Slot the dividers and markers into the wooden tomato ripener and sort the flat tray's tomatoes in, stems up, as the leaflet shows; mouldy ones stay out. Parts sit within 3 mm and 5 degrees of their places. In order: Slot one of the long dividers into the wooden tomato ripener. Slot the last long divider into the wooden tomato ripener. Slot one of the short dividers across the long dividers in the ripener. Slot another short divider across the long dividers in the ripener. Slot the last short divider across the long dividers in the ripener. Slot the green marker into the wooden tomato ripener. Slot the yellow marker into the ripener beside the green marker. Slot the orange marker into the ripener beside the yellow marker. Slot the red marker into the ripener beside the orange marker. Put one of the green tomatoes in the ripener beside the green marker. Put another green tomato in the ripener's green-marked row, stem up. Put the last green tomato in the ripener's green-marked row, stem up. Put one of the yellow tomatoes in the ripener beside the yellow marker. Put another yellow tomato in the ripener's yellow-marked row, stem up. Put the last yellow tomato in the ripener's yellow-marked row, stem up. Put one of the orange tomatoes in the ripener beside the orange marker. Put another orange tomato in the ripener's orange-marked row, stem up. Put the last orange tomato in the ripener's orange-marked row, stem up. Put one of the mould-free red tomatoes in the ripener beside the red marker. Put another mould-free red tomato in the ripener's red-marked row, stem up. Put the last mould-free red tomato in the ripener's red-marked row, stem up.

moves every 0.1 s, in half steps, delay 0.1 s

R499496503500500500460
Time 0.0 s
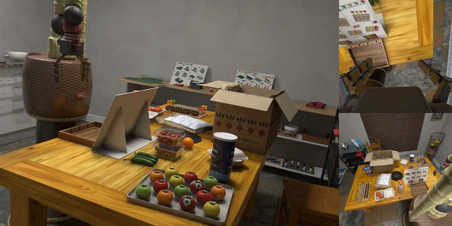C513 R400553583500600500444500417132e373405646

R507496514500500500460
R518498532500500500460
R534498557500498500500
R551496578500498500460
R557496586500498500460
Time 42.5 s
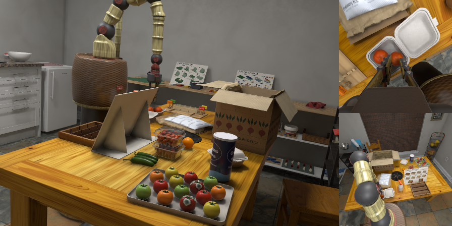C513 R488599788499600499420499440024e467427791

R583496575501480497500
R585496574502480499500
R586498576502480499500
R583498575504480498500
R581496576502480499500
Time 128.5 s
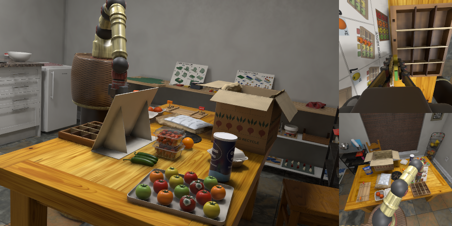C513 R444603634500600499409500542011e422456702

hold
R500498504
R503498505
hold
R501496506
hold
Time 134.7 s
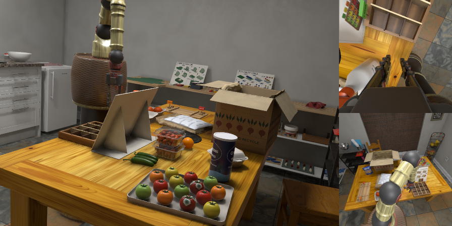C513 R430597698500600499400500503030e419427724

R508496618500480500500
R518496616503478501500
R526498614503478501500
R536498611500480500500
R542498609500480500500
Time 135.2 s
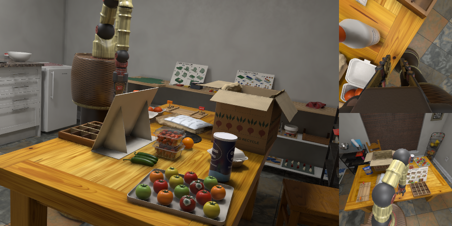C513 R436597728501600499401500483030e430424736

R549498605501480502500
R556498602502478499500
R561498599502478499500
R561496597502478499500
R559496598502480499500
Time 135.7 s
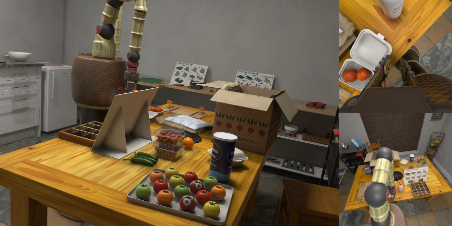C513 R451597755499600499407499464030e450424757

R561496597501480497500
R562498596501478497500
R561498595504478498500
R563496594504480498500
R563494594504480498500
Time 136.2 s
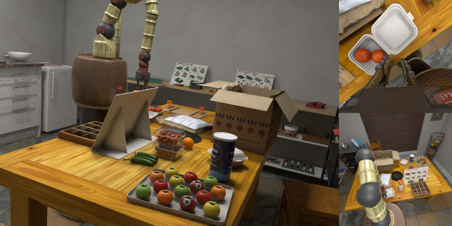C513 R467597781500600499415499447030e462424783

R564496596502478499500
R565496597502478499500
R568494598500480500500
R569492597500480500500
R567494597499478498500
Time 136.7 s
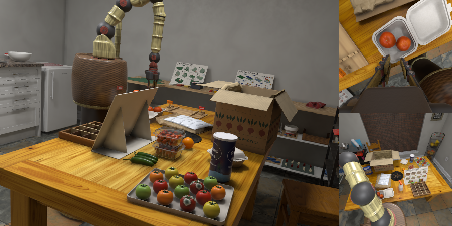C513 R483597807499600500427500432030e471424807

R567494597499478498500
R561494599499480498500
R561496599502480499500
R563498598502478499500
R565498597502478499500
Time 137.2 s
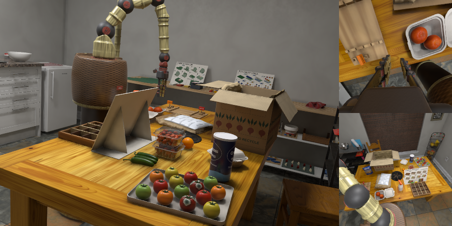C513 R500597833500600498442499418030e471427826

R563498598502480499500
R560498596504480498500
R550504585504482498500
R542512568502486499500
R525518543
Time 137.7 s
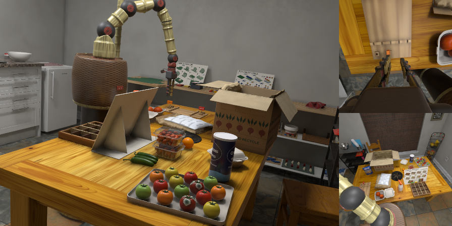C513 R515599857500600499457499410030e473435839

R512520521
R502512504
hold
hold
hold
